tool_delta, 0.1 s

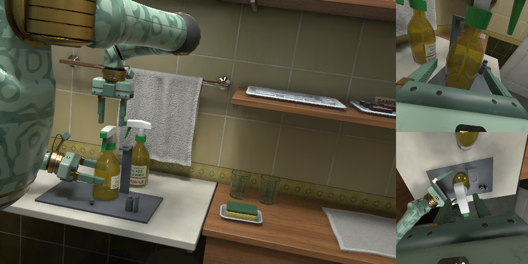R -223 269 1111, 1 100 1, 99 -1 -12, 50. L -240 438 1110, 97 19 15, 15 -1 -99, 110. Base. Camera 1369, 3 24 97, 99 -13 0

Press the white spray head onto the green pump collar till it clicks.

R474503469501502500500 L505500461500500500500 B500500500
